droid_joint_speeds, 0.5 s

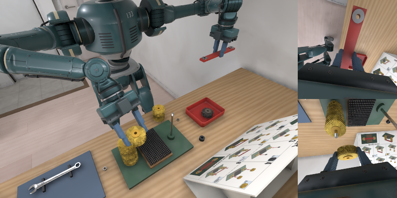R joints 108 42 -112 111 -116 56 -116, 545 -134 201, 59 15 -79, -27 96 -1, 56. L joints 96 89 -83 118 -84 102 123, 337 413 227, -1 0 -100, 100 6 -1, 28. Torso joints 373. Base. Camera 804 -205 571, -68 32 -66, 48 88 -6

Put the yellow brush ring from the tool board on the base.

[-0.04, -0.52, 0.13, -0.05, 0.01, 0.07, 0.16, 0.58, 0.00, 0.00, 0.00, 0.00, 0.00, 0.01, 0.00, 1.00, -0.002, 0.000, 0.000, 0.000]
